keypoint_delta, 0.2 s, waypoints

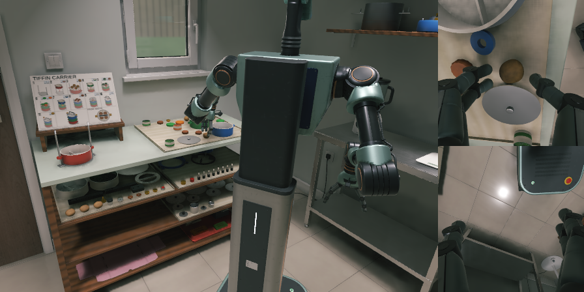R 535 671 1050, 0 100 0, -89 0 45, 126, tips 0 -75 146, 12 74 147, -12 74 147. L -58 610 1713, -15 99 7, 38 13 -91, 52, tips 0 35 145, 12 -34 146, -12 -34 146. Base. Camera 1465, 1 38 93, 100 -3 0

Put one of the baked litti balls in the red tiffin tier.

R500500500i500500500m500500500 L500514499500501502500501502t500499499i500500500m500500500
